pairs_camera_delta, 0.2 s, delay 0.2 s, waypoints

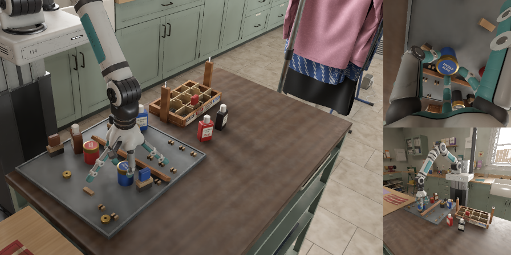R -193 112 1096, -9 82 57, -43 -55 72, 54, tips 0 -35 147, 112 -36 129, 20 28 146, -21 28 146, -112 -36 130. Base. Camera 1683, 9 -82 -57

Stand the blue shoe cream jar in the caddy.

position x=+0 y=+2 z=+1 rotation rx=-0.3 ry=-0.7 rz=+0.1 grip=-23 thumb thumb_x=+0 thumb_y=+6 thumb_z=-1 index index_x=+0 index_y=+0 index_z=+1 middle middle_x=-2 middle_y=-4 middle_z=+0 ring ring_x=+4 ring_y=-6 ring_z=+0 little little_x=-2 little_y=-1 little_z=-2 | base forward=+0 left=+0 turn_left=+0.0
